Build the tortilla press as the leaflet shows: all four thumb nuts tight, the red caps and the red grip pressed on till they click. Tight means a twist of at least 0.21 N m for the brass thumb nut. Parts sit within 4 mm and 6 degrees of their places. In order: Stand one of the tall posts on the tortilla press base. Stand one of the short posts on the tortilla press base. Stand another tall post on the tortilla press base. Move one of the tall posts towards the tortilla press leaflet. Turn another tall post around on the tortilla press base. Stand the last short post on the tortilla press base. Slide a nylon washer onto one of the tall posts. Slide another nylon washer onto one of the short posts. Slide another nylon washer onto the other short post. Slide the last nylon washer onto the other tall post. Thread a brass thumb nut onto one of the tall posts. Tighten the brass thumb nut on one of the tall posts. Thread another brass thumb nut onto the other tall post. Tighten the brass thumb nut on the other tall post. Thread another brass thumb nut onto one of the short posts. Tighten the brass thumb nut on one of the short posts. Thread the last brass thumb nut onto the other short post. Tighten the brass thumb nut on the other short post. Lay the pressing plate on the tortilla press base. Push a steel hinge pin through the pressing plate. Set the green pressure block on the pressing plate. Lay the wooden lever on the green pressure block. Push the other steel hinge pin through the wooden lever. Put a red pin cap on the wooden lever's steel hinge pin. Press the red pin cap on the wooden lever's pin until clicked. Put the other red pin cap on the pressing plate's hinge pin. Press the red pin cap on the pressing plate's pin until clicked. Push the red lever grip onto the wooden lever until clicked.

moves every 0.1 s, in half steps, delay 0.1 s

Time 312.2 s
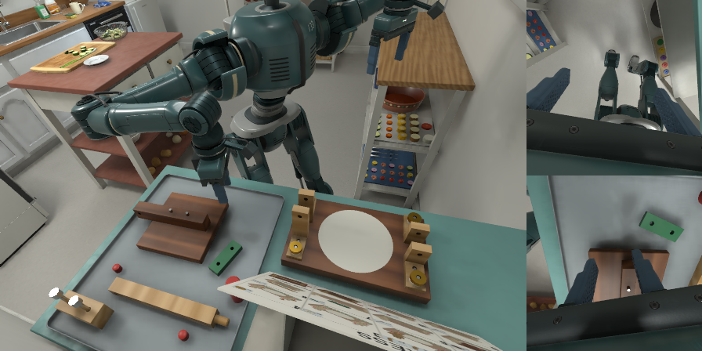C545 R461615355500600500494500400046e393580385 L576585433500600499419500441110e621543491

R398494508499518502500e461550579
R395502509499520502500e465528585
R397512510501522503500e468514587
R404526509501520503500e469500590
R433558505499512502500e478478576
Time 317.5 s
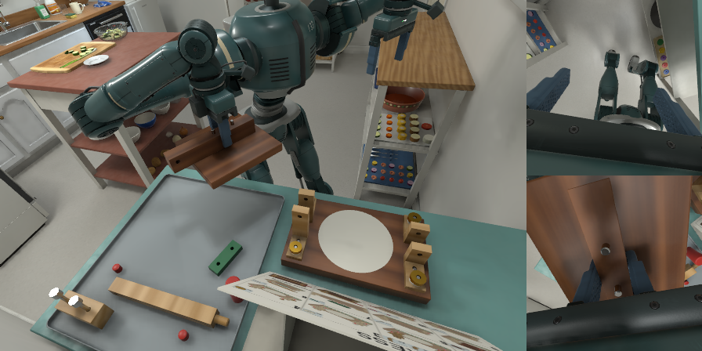C545 R469595374499600499565500424032e402573374 L576585433500600499419500441110e621544491

R554494522500464500500e557496448
R555496520500464500500
R554494518501464498500
R550496511501464498500e555494465
R550496507500464500500e550480471
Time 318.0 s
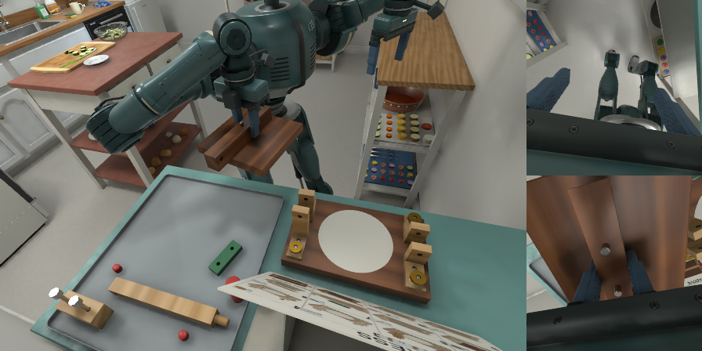C545 R483595379499600499588500452032e419573361 L576585433500600499419500441110e622544491

R549494500498464499500e545474477
R547494494498464499500e537472483
R546494489501464498500e533474487
R544494484500464500500e528472489
R545494476498464499500e529476490
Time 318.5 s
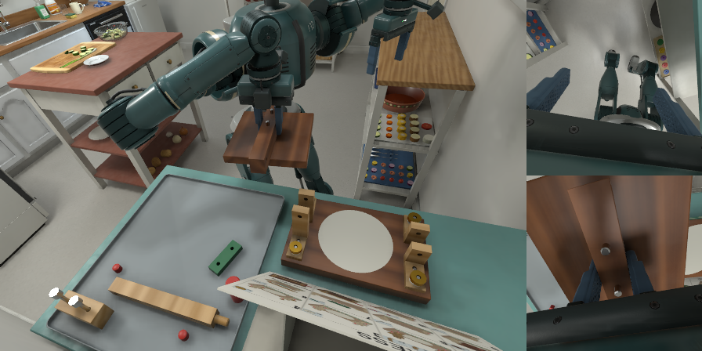C545 R496595377500600499599500486032e430566357 L576585433500600499419500441110e621544491

R544494470498466499500e529478492
R542494465501466498500e523482494
R541494462501464498500e524492492
R540494460498464499500e529492492
R540494460498464499500e528488494
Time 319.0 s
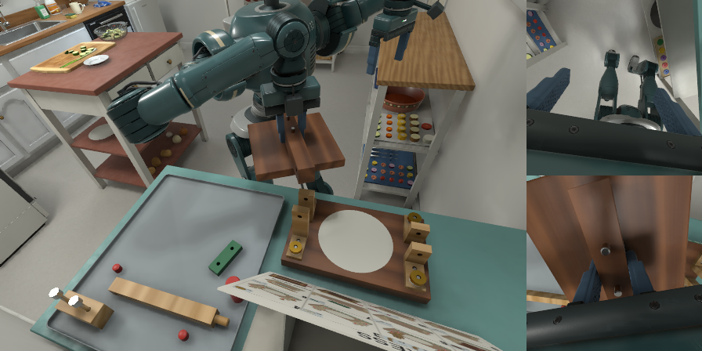C545 R508595368500600499598500521032e438562354 L576585433500600499419500441110e621544491

R541494458498464499500e529488494
R539494457498464499500e532494494
R539494457498466499500e535500493
R540494460501466498500e537500494
R540494460501464498500e534502494
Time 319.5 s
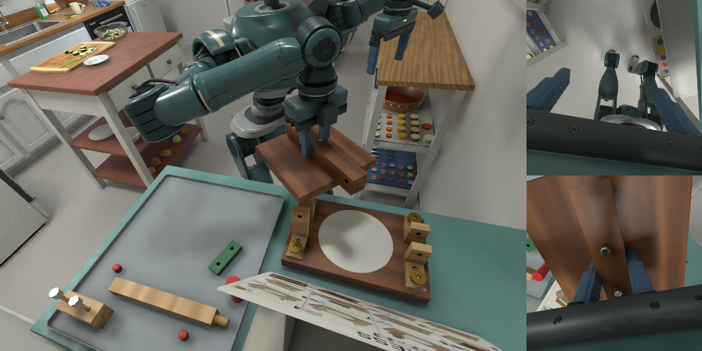C545 R519595356501600499585500553032e447561353 L576585433500600499419500441110e621544491

R541494458498464499500e538496496
R541494458498464499500e536484500
R540492460498464499500e535480502
R540494460498464499500e538490501
R539496461499468497500e538498501
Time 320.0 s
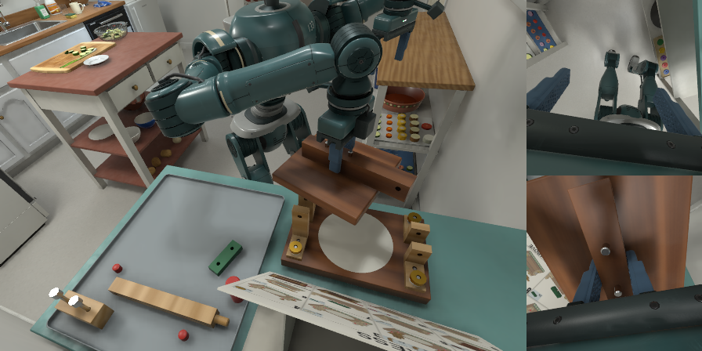C545 R531595344501600499561500579032e458559352 L576585433500600499419500441110e621544491

R522498478499480497500e522500500
Re504500500
R499492502
hold
R504496497500498500500
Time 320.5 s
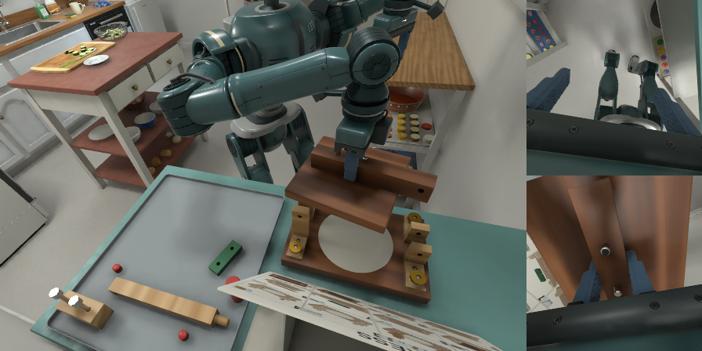C545 R534596341502600499554500584032e461559352 L576585433500600499419500441110e621544491

R518504482500484500500
R531518469500472500500
R535546466500470500500
R528572469498476499500
R515590483500486500500
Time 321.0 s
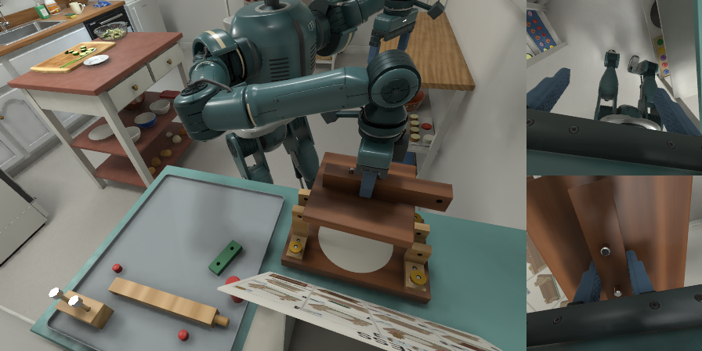C545 R541609334502600500533500594032e468564352 L576585433500600499419500441110e621544491

R504594496
R499576502
R499550502
R499520502
R499502502
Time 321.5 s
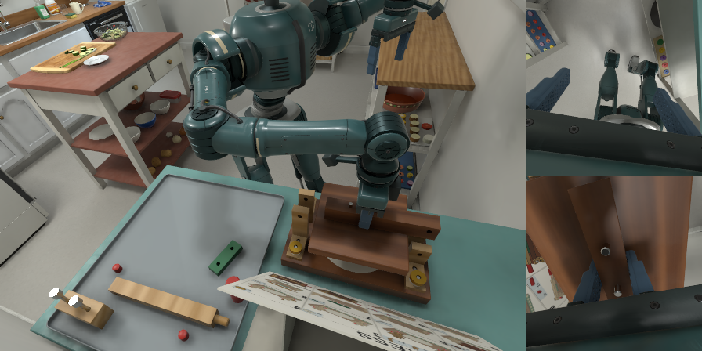C545 R541625333501600500532499595032e467573351 L576585433500600499419500441110e621544491

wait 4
R501492503
hold
hold
hold
R497502501499500502500
R496508503498500504500
